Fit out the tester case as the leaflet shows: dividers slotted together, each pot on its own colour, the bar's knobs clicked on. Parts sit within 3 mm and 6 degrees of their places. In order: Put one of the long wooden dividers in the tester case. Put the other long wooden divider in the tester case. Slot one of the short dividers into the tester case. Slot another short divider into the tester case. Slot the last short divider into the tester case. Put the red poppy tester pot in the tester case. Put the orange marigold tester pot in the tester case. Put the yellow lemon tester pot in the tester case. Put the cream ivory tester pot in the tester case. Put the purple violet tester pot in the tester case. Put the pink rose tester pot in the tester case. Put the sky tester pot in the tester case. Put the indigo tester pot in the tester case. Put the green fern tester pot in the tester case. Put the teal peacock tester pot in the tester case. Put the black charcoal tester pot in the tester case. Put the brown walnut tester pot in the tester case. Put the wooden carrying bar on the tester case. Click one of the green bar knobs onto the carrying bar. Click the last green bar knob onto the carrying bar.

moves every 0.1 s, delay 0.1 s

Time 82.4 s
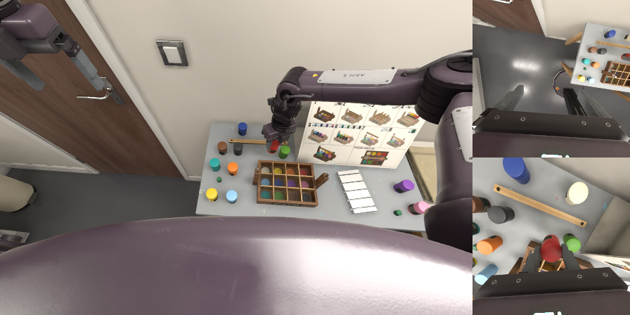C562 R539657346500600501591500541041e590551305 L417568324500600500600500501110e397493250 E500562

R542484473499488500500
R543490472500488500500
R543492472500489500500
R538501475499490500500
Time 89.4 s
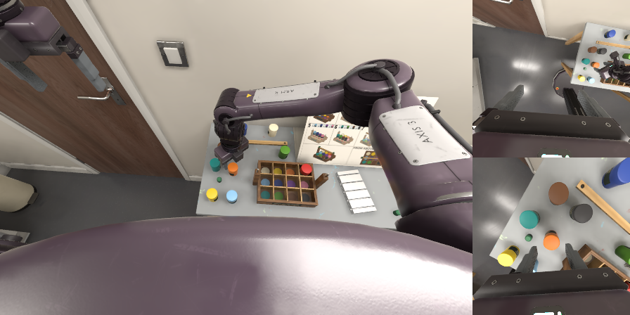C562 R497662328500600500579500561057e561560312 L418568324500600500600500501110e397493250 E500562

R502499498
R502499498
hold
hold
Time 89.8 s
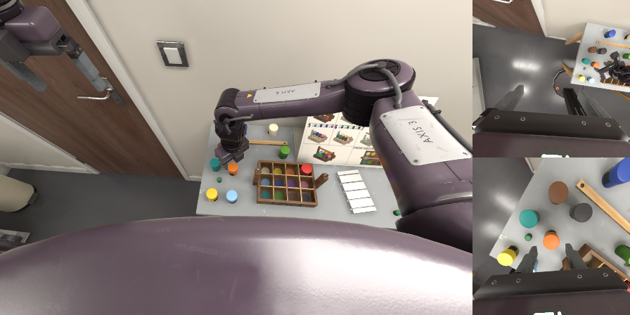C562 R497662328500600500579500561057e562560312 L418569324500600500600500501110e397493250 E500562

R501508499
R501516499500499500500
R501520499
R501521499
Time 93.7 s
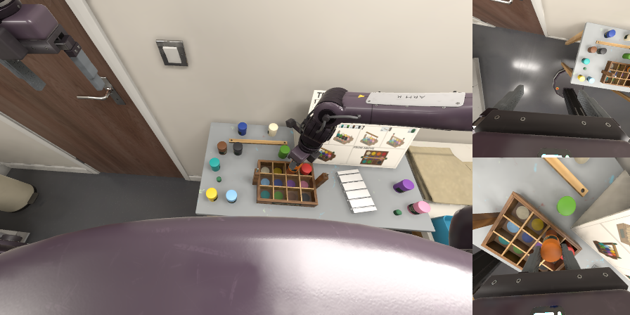C562 R557659327500600500575500566040e609551292 L417568324500600500600500501110e397493250 E500562

R499508499500499500500
R500516499
R500521499
R500522499500500500500
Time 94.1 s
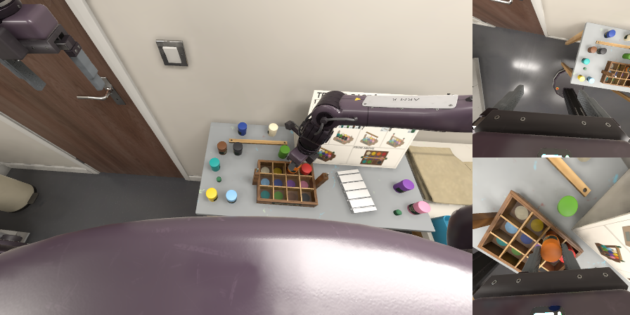C562 R557663327500600500575500566040e609553293 L417568324500600500600500501110e397493250 E500562

R501518498
R500511499
R500505499
hold
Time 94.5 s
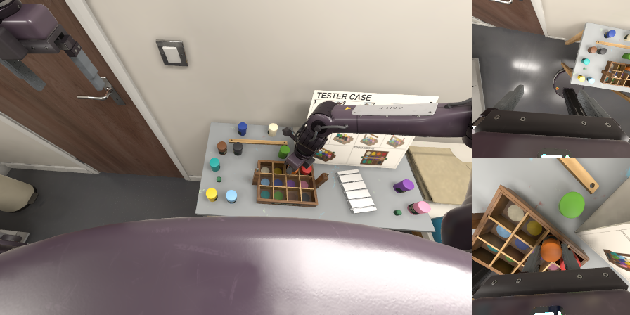C562 R557671327500600499575500567040e606557294 L417568324500600500600500501110e397493250 E500562

hold
hold
R500501499500500500516
hold
hold
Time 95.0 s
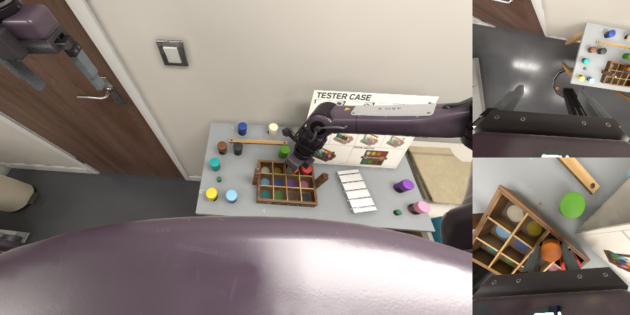C562 R557672327500600500575500567040e606557294 L417568324500600500600500501110e397493251 E500562

hold
R501499499
hold
R500497499
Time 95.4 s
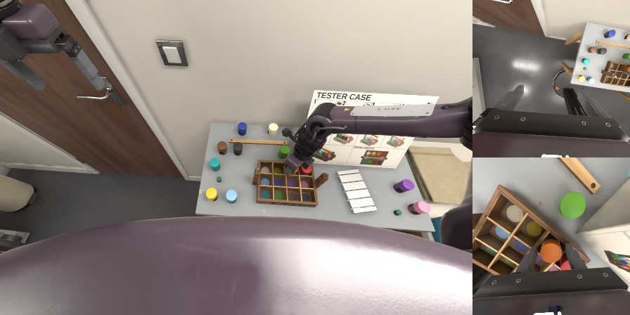C562 R557672327500600500575500567056e606557294 L417568324500600500600500501110e397493250 E500562

R500488499
R499476499
R495464497
R489456495e502478500
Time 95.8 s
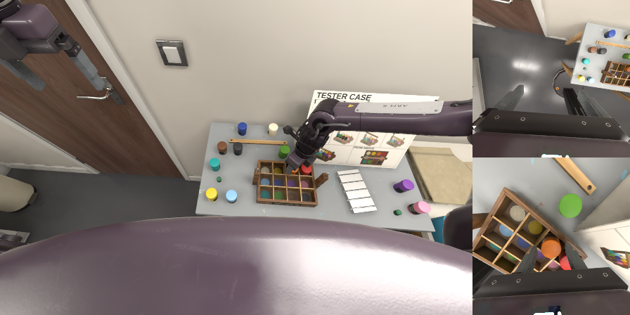C562 R557667327500600500575500567056e608555293 L417568324500600500600500501110e397493250 E500562

R477459492
R466468488499501500500
R457480485
R452489484499501500500
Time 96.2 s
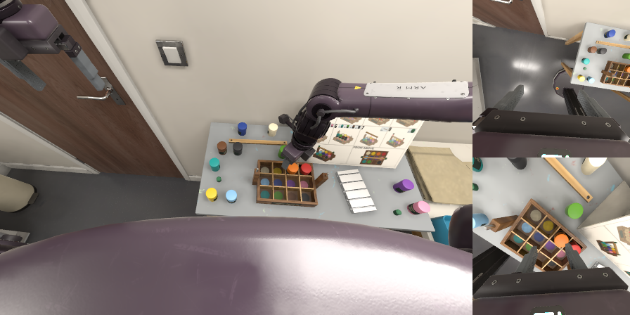C562 R547650324500600500575500566056e606547295 L417568324500600500600500501110e397493251 E500562

R451494484500501500500
R451495483500501500500
R452495483500501500500e460500521
R452495483500501500500
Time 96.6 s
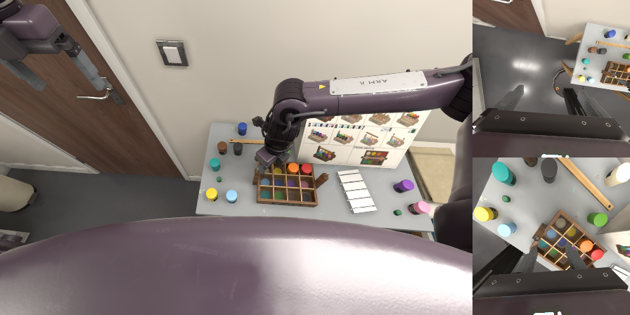C562 R526646317500600500576500565056e592548304 L417568324500600500600500501110e397493250 E500562

R451495483500501500500e453498516
R451495482500501500500e450492513
R452494484500501501500e451495508
R453496484500501501500
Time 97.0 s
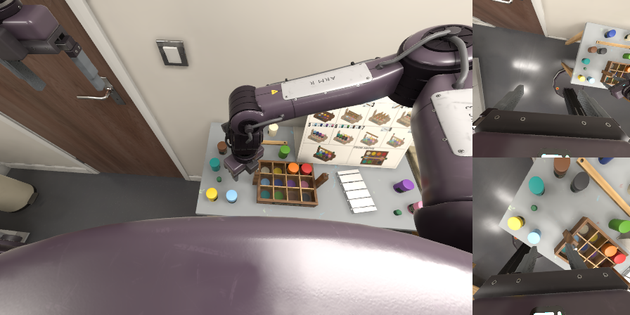C562 R504644309501600499577500563056e571546311 L417568324500600500600500501110e397493250 E500562

R455504484500501500500
R458514485500501500500
R469527488500501501500
R482537493
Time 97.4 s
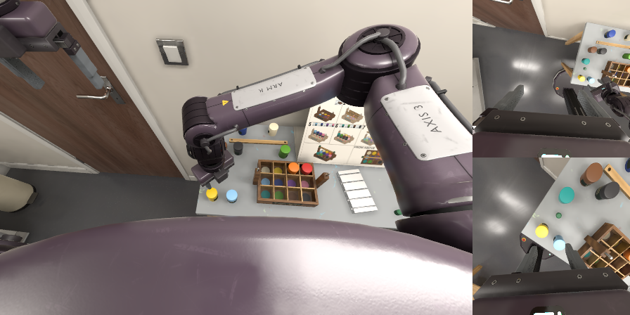C562 R483645303501600499578500562056e550549312 L418567324500600500600500501110e398492250 E500562

R493532497
R500520498e495517497
R502510499
R502504499
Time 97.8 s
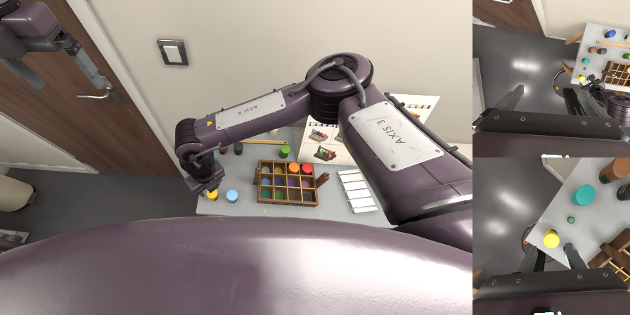C562 R478659301500600499579500562056e544558311 L418568324500600500600500501110e398492250 E500562

R501501499
hold
hold
hold
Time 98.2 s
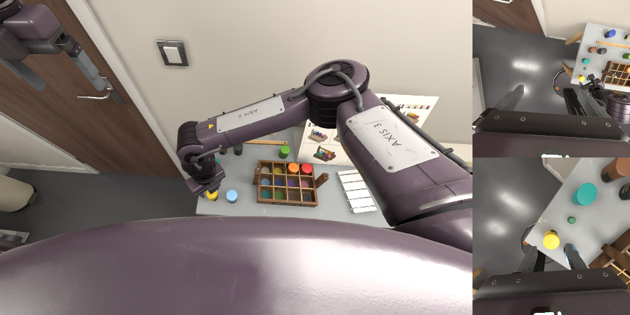C562 R478661301500600499579501562056e544560311 L418568324500600500600500501110e398493251 E500562

R502508499501500500500
R502516499
R501521498
R501522499
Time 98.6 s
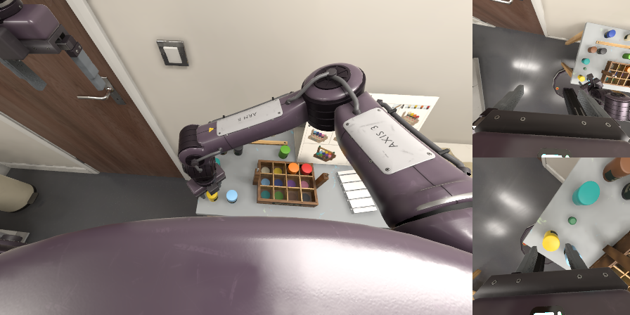C562 R478665301500600500579500562056e543562310 L418568324500600500600500501110e398493251 E500562

R501519499
R501514499
R502507499501500500500
hold
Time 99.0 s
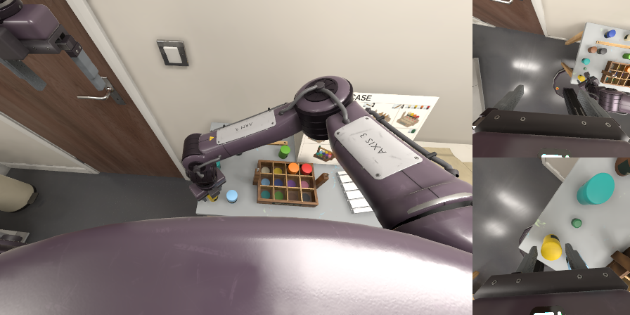C562 R478673301500600500579500562056e542567309 L418568324500600500600500501110e398493250 E500562

hold
hold
R500499499500500500460
R501499499500500500460
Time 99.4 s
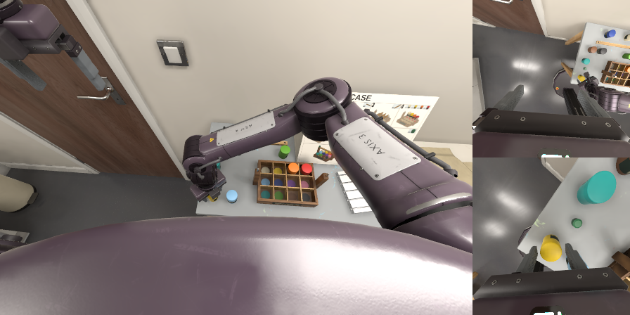C562 R478674301500600500579499562056e542567309 L418568324500600500600500501110e398493251 E500562

R501499499500500501460
R501499499500500501460
R501499499500500500460
hold
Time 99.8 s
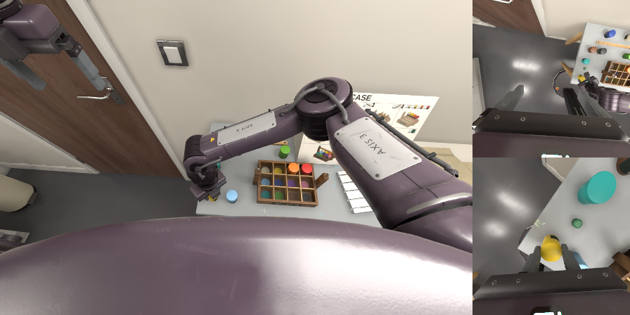C562 R478674301500600500579500562040e542567309 L418568324500600500600500501110e398493250 E500562

R501498499
R501488499
R503477501
R512467506
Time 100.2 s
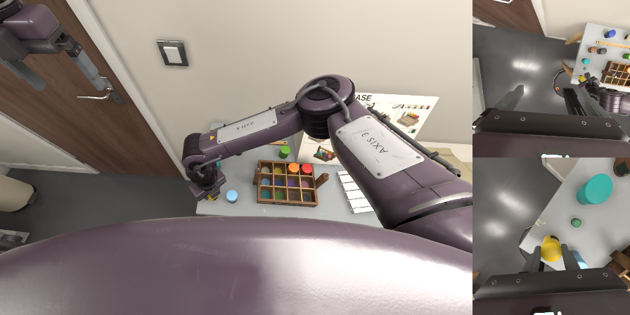C562 R478670301500600500579500562040e542566309 L418568324500600500600500501110e398493250 E500562

R521462512
R530467518500499500500
R537475523
R540479525
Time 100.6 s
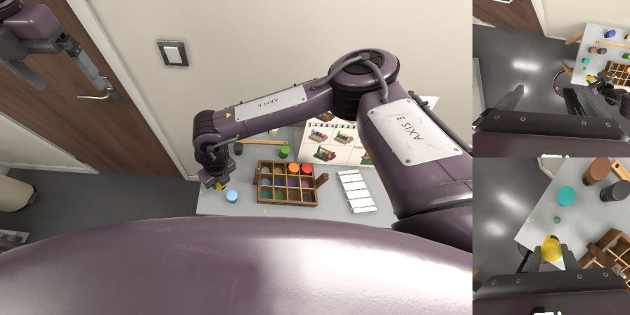C562 R489656308500600501578500563040e553556312 L418568324500600500600500501110e398493251 E500562

R539479525500499500500
R539479525
R539479524500499500500
R541481523
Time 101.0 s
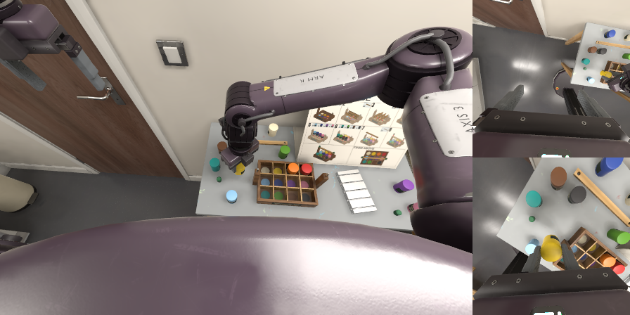C562 R506647320499600501577500563040e571548311 L417568324500600500600500501110e397493250 E500562

R543484521500499500500
R547492515e532488487
R550500508499499499500
R549509501500498500500
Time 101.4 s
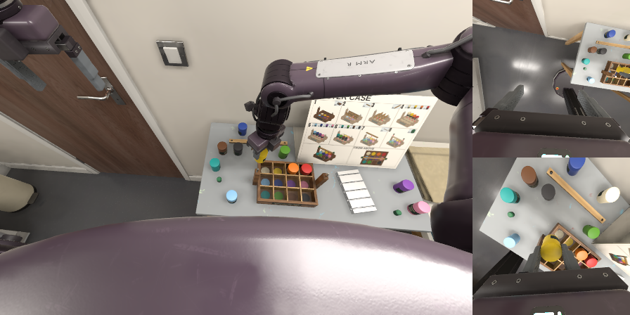C562 R525642328500600500576500564040e587542306 L417568324500600500600500501110e397493250 E500562

R546517496
R537528495
R524535496
R511529498
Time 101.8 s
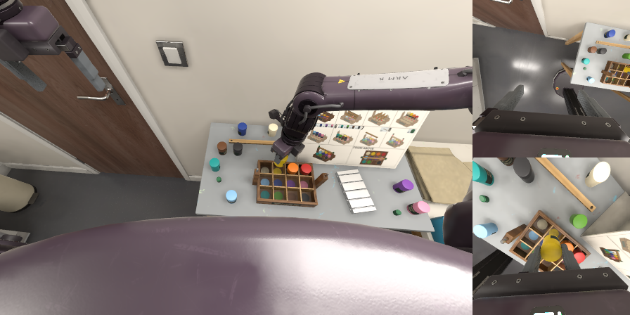C562 R542652328499600500575501566040e600545299 L417568324500600500600500501110e397493251 E500562

R503519499
R499510499
R499504498
R500500499500500500500
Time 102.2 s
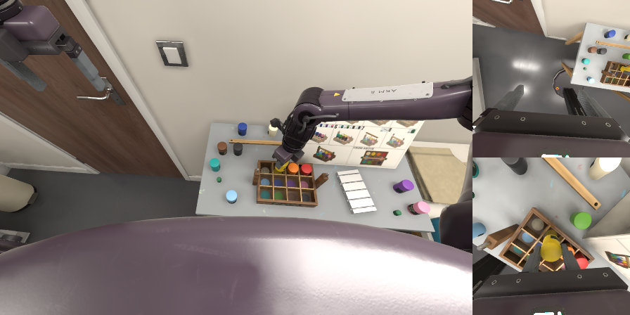C562 R544660327499600500575500566040e601550299 L417568324500600500600500501110e397493250 E500562

R501499499
hold
hold
hold
hold
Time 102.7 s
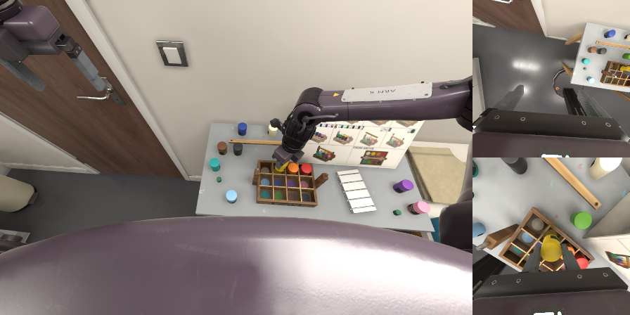C562 R544660327499600500575500566040e600550299 L417568324500600500600500501110e397493250 E500562

R500499499
R499499499
hold
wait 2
R501508499500499500500
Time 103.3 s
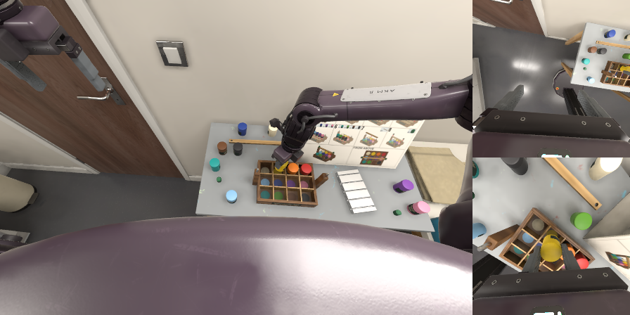C562 R544660327499600500575500566040e600550299 L417568324500600500600500501110e397493250 E500562

R502518499
R501522499
R501521499
R501517499
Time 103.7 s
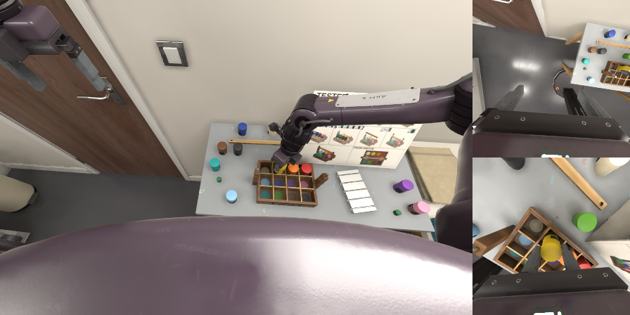C562 R544667327500600500575501566040e598554300 L417568324500600500600500501110e397493250 E500562

R500512498
R500505498
hold
R501501499500500500500
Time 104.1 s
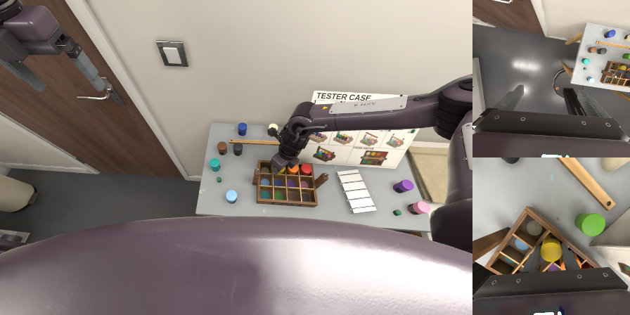C562 R544672327500600500575500566040e597557301 L417568324500600500600500501110e397493250 E500562

hold
R501499499
hold
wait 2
R500500499500500500516
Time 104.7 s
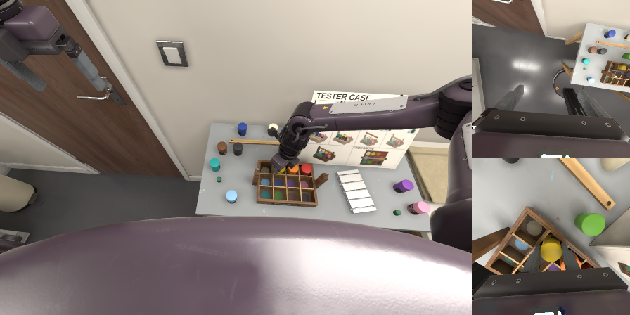C562 R544672327500600500575500566040e597557301 L417568324500600500600500501110e397493250 E500562

hold
hold
hold
hold
hold
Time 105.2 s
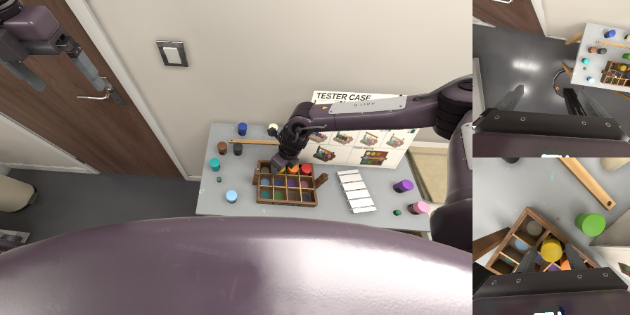C562 R544672327500600500575500566056e597557301 L417568324500600500600500501110e397493250 E500562

R501498499
R501489499
R500478499
R500471503500502500500
R500469508500505500500
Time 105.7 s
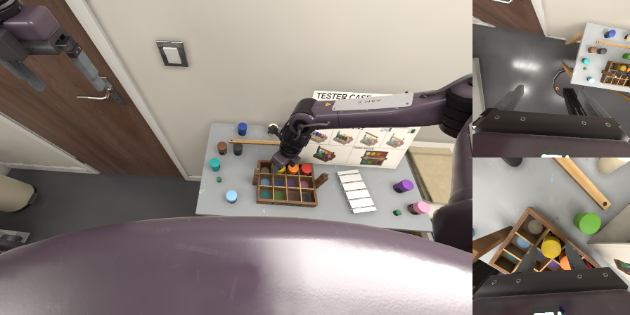C562 R544667327500600500575500566056e598554300 L417568324500600500600500501110e397493250 E500562

R500477509499511501500
R499488506499516502500
R500495505499518502500
R500496505498518502500
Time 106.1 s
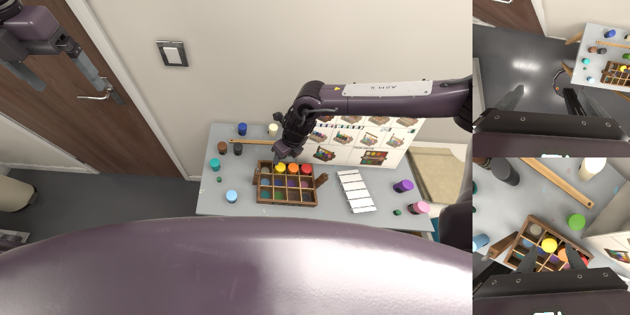C562 R544658331498600499584502554056e601551299 L417568324500600500600500501110e397493250 E500562

R500496505498518503500
R499496506499518503500
R500497506499519502500
R500497507499519502500
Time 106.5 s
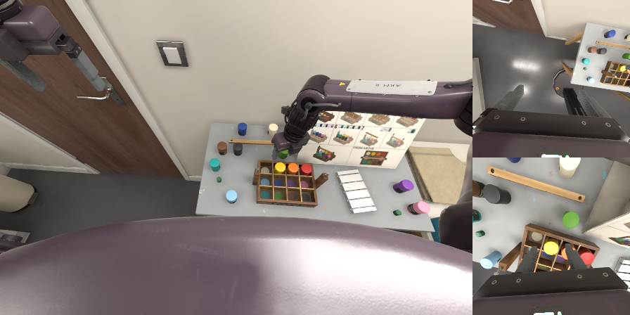C562 R543656334494600498596507528056e602552298 L417568324500600500600500501110e397493250 E500562

R499498507499518502500e498501501
R499498508499518502500
R499498509499518502500
R500498508499518502500
